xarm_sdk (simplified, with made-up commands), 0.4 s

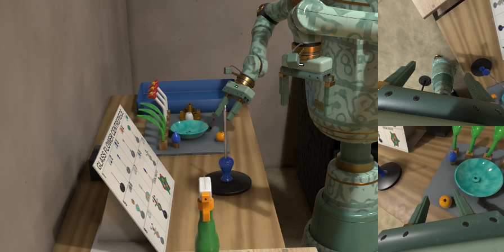R 342 -300 108, 68 18 -71, 26 -97 -1, 54. L 409 345 361, -1 0 -100, 42 -91 0, 110. Base. Camera 1118 1500 847, -31 -88 -37, -94 35 -4
right.set_servo_cartesian([342.1, -300.2, 108.0, -179.5, -44.9, 14.5])
right.set_gripper_position(415)
left.set_servo_cartesian([408.8, 344.8, 360.8, -179.9, 0.4, 24.8])
left.set_gripper_position(850)
base.move(0.0, 0.0, 0.0)

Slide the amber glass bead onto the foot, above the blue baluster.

right.set_servo_cartesian([341.9, -302.6, 101.5, -180.2, -45.0, 14.6])
left.set_servo_cartesian([409.0, 344.9, 360.7, -179.9, 0.4, 24.8])
base.move(0.1, 0.1, 0.0)
